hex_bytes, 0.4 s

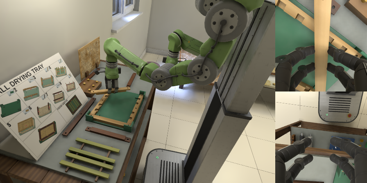R 240 539 963, 0 100 0, -11 0 -99, 33, tips 18 -25 147, 18 24 147, -18 24 147, -18 -24 147. L -93 573 839, 0 100 0, -33 0 94, 17, tips 18 17 145, 18 -17 146, -18 -16 146, -18 17 146. Base. Camera 665, 5 56 83, 100 -10 0

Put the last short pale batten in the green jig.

800800800800800800BD3800800800800800800800800800800800800800800800800800800FAD8008008008008008008008008008008008008157D29AB
